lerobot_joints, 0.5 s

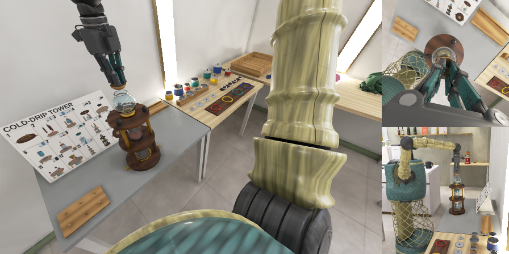R joints 152 34 45 106 -45 -79 25, 646 -167 450, 1 -1 -100, 38 -93 1, 11. Torso joints 577. Camera 113 -53 671, 56 -47 -68, -64 -77 0
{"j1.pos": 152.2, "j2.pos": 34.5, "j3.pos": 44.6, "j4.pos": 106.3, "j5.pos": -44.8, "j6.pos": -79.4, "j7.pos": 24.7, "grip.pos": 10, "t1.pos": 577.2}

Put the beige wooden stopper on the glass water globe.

{"j1.pos": 151.8, "j2.pos": 34.5, "j3.pos": 44.2, "j4.pos": 107.7, "j5.pos": -44.9, "j6.pos": -77.8, "j7.pos": 25.4, "grip.pos": 0, "t1.pos": 577.2}
